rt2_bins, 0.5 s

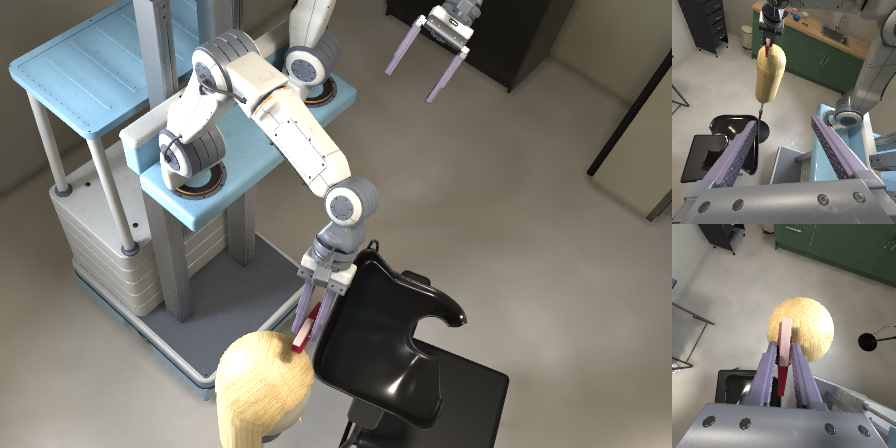R 723 -349 1349, 14 -48 -86, -96 -27 -1, 20. L 578 90 1501, 2 -78 -62, -90 -29 34, 80. Camera 971 -756 2377, -28 48 -83, 76 64 12

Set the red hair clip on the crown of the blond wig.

0 117 92 111 131 131 128 255 128 128 128 128 128 128 0
